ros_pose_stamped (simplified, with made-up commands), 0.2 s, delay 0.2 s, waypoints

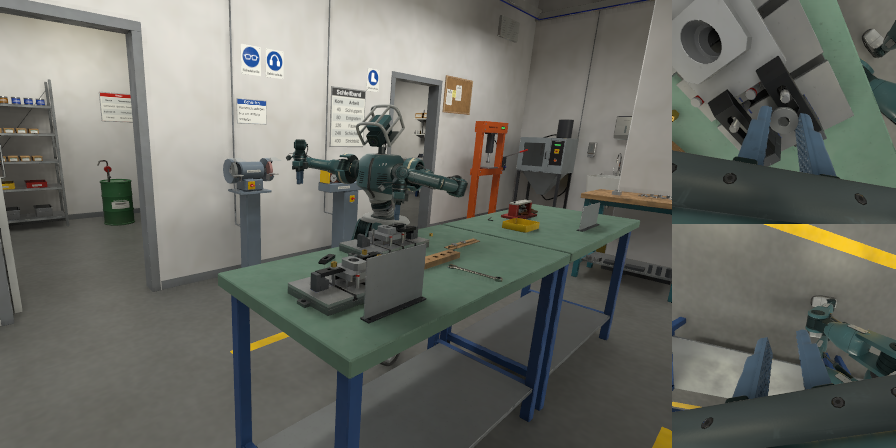R 318 -362 223, 0 0 -100, -97 -24 0, 26. L 417 299 132, 1 -1 -100, -87 -50 0, 26. Base. Camera 2042 1040 502, -81 -54 -23, -56 83 3
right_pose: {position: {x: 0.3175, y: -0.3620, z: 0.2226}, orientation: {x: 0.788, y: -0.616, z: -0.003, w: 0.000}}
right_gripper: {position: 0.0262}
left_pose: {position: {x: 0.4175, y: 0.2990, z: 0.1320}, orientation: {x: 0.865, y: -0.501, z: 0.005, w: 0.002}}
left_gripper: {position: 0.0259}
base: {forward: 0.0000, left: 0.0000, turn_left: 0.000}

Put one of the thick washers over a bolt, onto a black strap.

right_pose: {position: {x: 0.3181, y: -0.3622, z: 0.2233}, orientation: {x: 0.786, y: -0.619, z: -0.004, w: 0.002}}
left_pose: {position: {x: 0.4208, y: 0.2941, z: 0.1260}, orientation: {x: 0.865, y: -0.501, z: 0.005, w: 0.003}}
left_gripper: {position: 0.0000}
base: {forward: -0.0005, left: 0.0000, turn_left: 0.000}
